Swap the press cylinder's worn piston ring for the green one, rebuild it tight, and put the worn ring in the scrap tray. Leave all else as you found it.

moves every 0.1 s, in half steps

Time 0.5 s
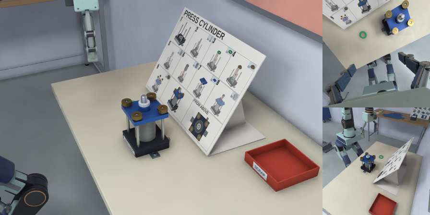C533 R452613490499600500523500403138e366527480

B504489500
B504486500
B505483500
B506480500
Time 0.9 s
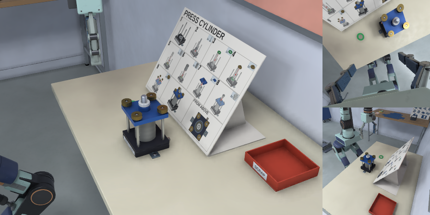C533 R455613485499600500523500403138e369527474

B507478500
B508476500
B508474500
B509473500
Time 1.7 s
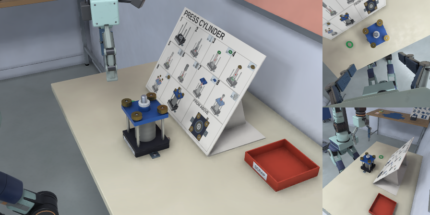C533 R468613463499600500522500403138e382527452

B512464500
B512463500
B512463500
B512461500
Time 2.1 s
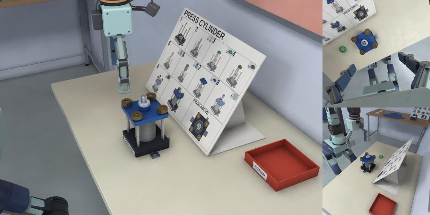C533 R477613449499600500522500403138e391527438

B513460500
B513461500
B513461500
B512461500
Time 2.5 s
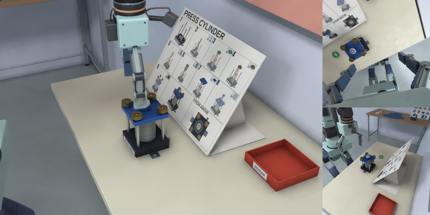C533 R486613433499600500522500403138e400527422

B512461500
B512461500
B512462500
B512464500
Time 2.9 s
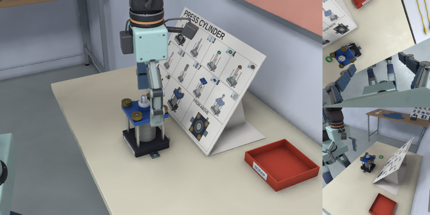C533 R495613417499600500522500403138e409527407

B512464500
B511466500
B510467500
B510469501
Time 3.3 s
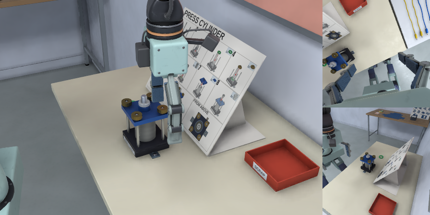C533 R503613404499600500522500403138e418527393

B510471501
B509473500
B508474499
B507476500
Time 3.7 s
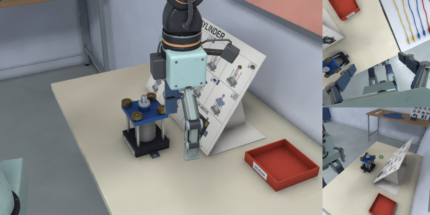C533 R510613393499600500523500403138e424527382

B507479500
B506482500
B505484500
B504486500
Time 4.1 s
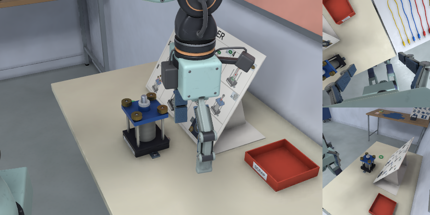C533 R514613385499600500523500403138e429527374

B503489500
B502493500
B502495500
hold
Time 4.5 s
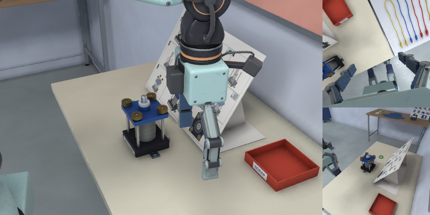C533 R516613382499600500523500403138e431527371

hold
hold
hold
hold
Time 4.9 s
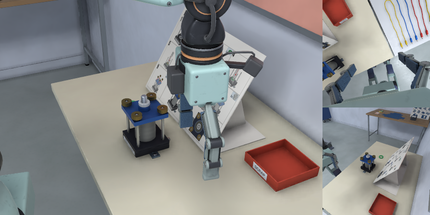C533 R516613382499600500523500403138e431527371

R493500513500522500460
R486500529500546500460
R477500550500554500460
R470500568500554500460
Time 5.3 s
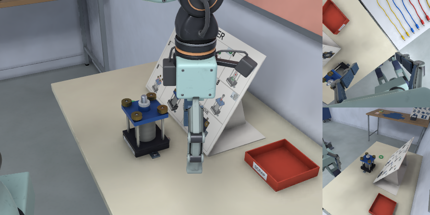C533 R513613388499600500495500400119e429527371

R463500581500554500460
R459500588501554499460
R458500590503554500460
R459498588501554501461
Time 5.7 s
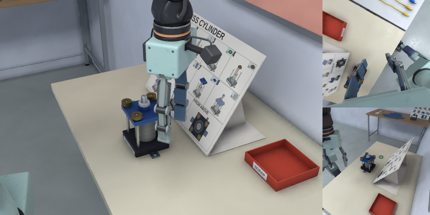C533 R504613406500600500456500410061e425527372

R459500588501554501500
R459500591501554501500
R459500591503556500500
R459500588503554500500
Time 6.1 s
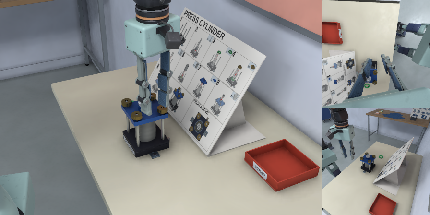C533 R496613423500600499427499432037e425527375

R459500588501554501500
R461500587501554501500
R462500583503554500500
R465498574501552499500
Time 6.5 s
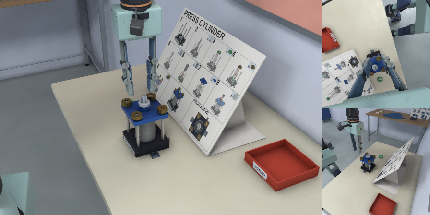C533 R486613444500600500404500472037e429528379

R473500557501536501500
R484500540501518501500
R492500520
R496500507501502499500
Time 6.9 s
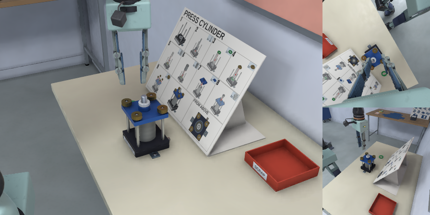C533 R482613454500600499401500489037e432529383

hold
hold
R504514493501498501500
R507530487501496501500
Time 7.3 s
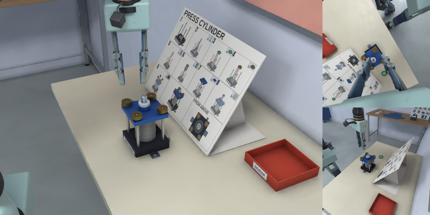C533 R482614453500600500401500489037e431528383

R508552486499496501500
R507570487499496501500
R506576494
R503570497
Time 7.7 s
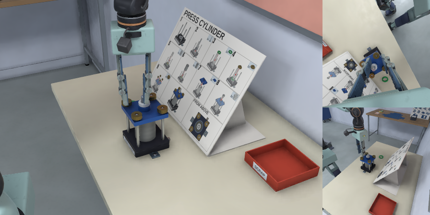C533 R483626451499600500401499486037e434529384

R500554500
R500540500
R500526500
R499518499
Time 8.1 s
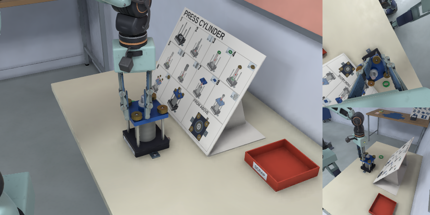C533 R483638451499600500401499486037e437530386

hold
hold
hold
R500498503
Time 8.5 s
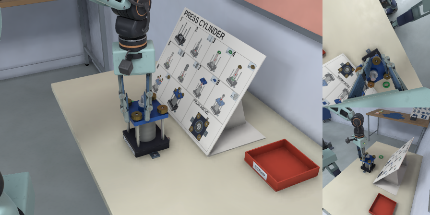C533 R483639451499600500401499486037e437530386

R500498503500498500463
hold
hold
hold
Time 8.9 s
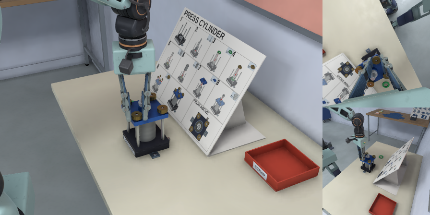C533 R483638451499600500401499485027e437530387

hold
hold
R500500500500492500500
R500500500500452500500
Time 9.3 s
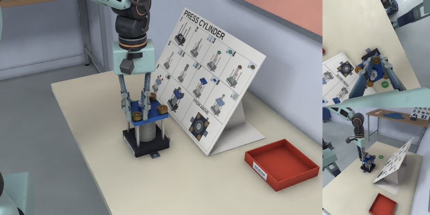C533 R483638451499600500402499479026e437530386

R500500500500406500500
R500500500500384500500
R500500500500382500500
R500500500500382500500
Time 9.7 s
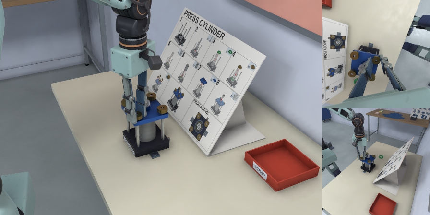C533 R483638451499600500452499412026e438530386

R500500500500382500500
R500500500500382500500
R500500500500382500500
R499500499500382500500
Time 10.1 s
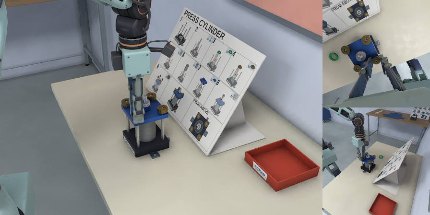C533 R483638451499600499528500404026e440531385

R499500499500384500500
R499500499500384500500
R499500499501382501500e517502488
R500500497501382501500
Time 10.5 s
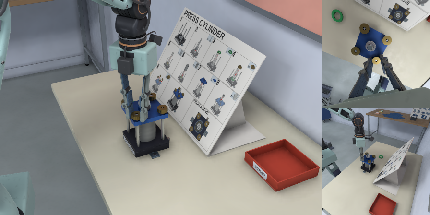C533 R483638451499600500592501461026e442531383

R500500497500382500500
R500500497499382501500
R500500497499382501500
R500500497500382500500
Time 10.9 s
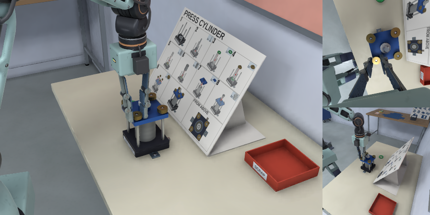C533 R483638451499600500582501557026e445531381

R500500497500382500500
R501500499500382500500e528510483
R501502499500382500500
R501502499499382501500
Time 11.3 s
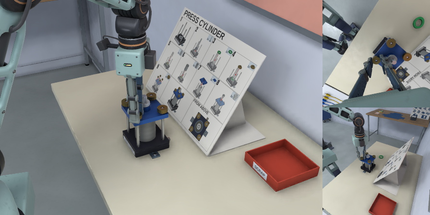C533 R483638451499600500507500600026e450533377

R501502499499390501510
R501502499500432500507
R501502499500476500500
hold
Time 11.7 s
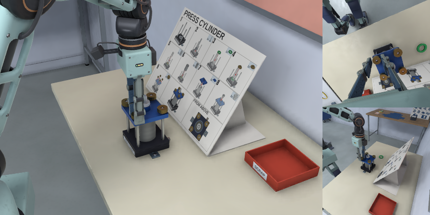C533 R483638451499600500466500594034e454535375

R500500500500510500500
R500500500500552500500
R500500500500594500500
R499498501500612500500
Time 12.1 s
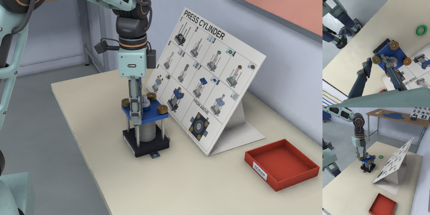C533 R483638451499600500513501599034e451534377

R499498501500618500500
R500498500500618500500
R500500500500616500500
R500500500500618500500
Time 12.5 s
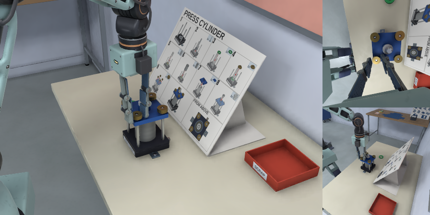C533 R483638451499600500586501552034e446532380

R500500500499618499500
R500500500500618500500
R500500500500618500500
R500500500500618500500
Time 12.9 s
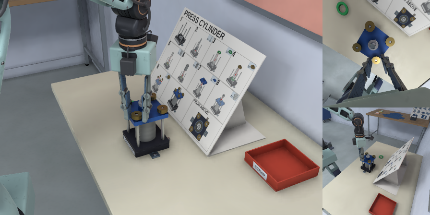C533 R483638451499600500594501465034e442531383

R501498501500616500500
R500500500500616500500
R500500500500618500500
R500500500500618500500
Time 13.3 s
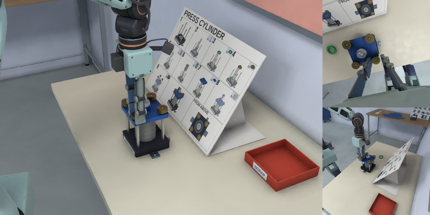C533 R483638451499600500533500405034e440531384

R500500500500618500500
R499500501500618500500
R500498500500618500500
R500498500500618500500
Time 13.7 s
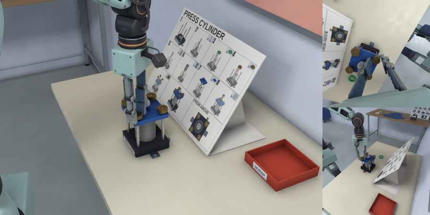C533 R483638451499600500446499416034e438530386

R500500500500618500500
R500500500500618500500
R500500500500610500466
R500500500500568500500
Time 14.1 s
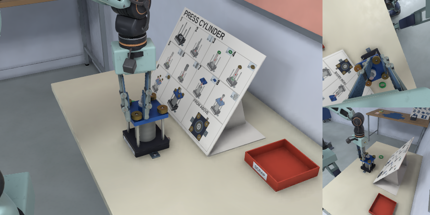C533 R483638451499600500403499476032e437530387

R500500500500522500500
hold
R500500500
hold
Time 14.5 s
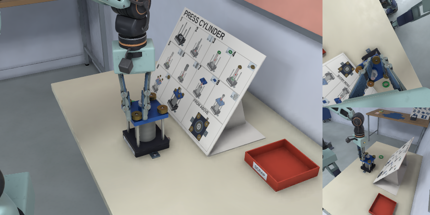C533 R483638451499600500401499486026e436530387

R500500500500492500500
R500500500500450500500
R500500500500406500500
R500500500500386500500
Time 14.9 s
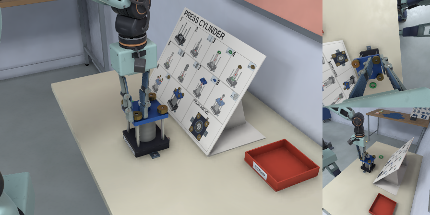C533 R483638451499600500419499442026e437530386

R500500500500384500500
R500500500500384500500
R500500500500382500500e514502491
R500500500500382500500
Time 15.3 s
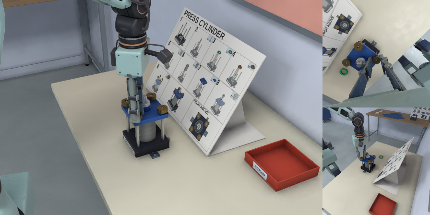C533 R483638451499600500494499400026e439530385

R500500500500384500500
R500500500500382500500
R500502500500382500500
R500502500500382500500
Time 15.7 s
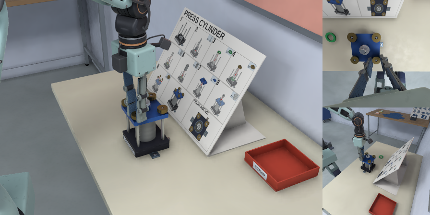C533 R483638451499600500574500433026e441531384

R500502500500382500500
R501502499500382500500
R501502499500382500500
R501502499500380500500
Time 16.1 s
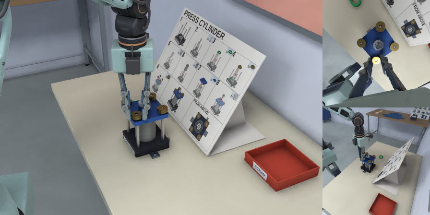C533 R483638451499600500600501504026e443531382

R501502499500382500500e521504487
R501502499499382501500
R501502499499382501500
R501502499500382500500
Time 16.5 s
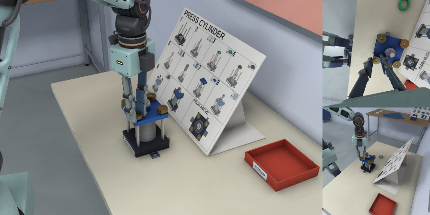C533 R483637451499600500549501587026e447532380

R501502499500382500500
R501502499500382500500
R501502499500390503500e534514480
R501502499499432501500
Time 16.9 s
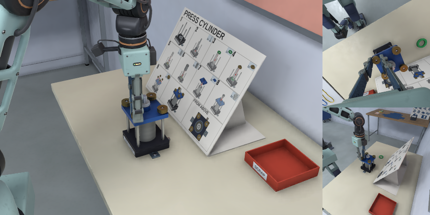C533 R483637451499600500470500595026e453534376

R501502499500476500500
hold
hold
R501502499500502500510
R501502499500502500507
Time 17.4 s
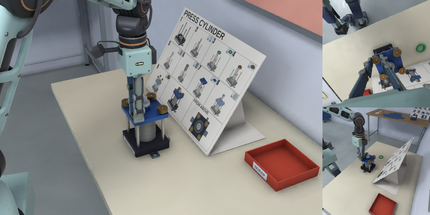C533 R483637451499600500466500594027e454535375

hold
hold
R499500501500508500500
R499500501500550500500
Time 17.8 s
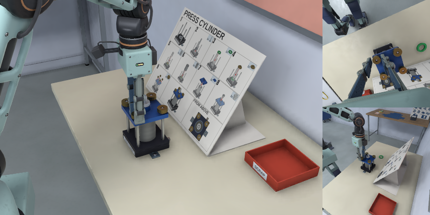C533 R483638451499600500467500594034e454534376

R500500500500594500500
R499500499499614499500
R500500500499618499500
R500500500500618500500
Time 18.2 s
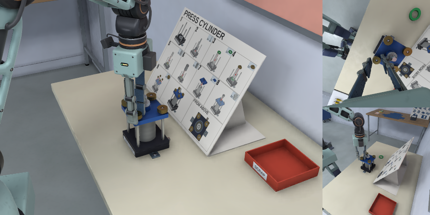C533 R483638451499600499545501589033e448532379

R500500500500616500500
R500500500500616500500
R500500500499616499500
R500500500499618499500
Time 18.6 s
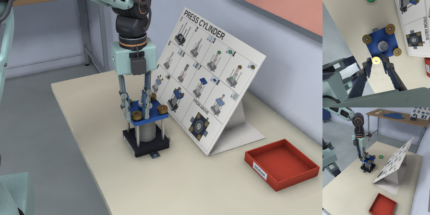C533 R483638451499600499598501521033e444531382

R500500500500618500500
R500500500500618500500
R500500500500618500500
R500500500500618500500
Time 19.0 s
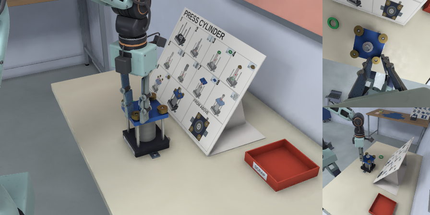C533 R483638451499600499578501437033e441531384

R500500500500618500500
R500500500499618499500
R500500500499618499500
R500500500500618500500
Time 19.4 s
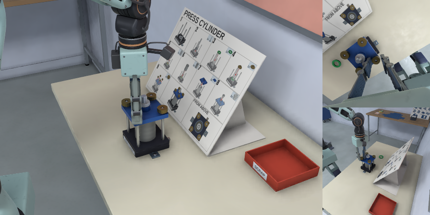C533 R483638451499600499499499400033e439531385

R500500500500618500500
R500500500500618500500
R500500500499618499500
R500500500499618499500
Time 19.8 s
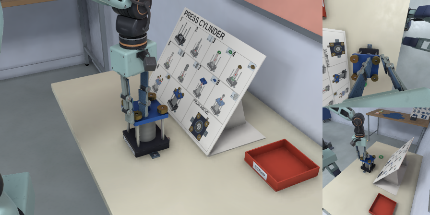C533 R483638451499600499422498438033e438531387

R501500501501610499467
R500500500501568499500
hold
R500500500
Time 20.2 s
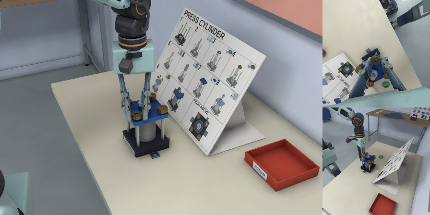C533 R483638451499600499401499486027e436530387

R500500500500500500500
hold
R500500500500492500500
R500500500500450500500
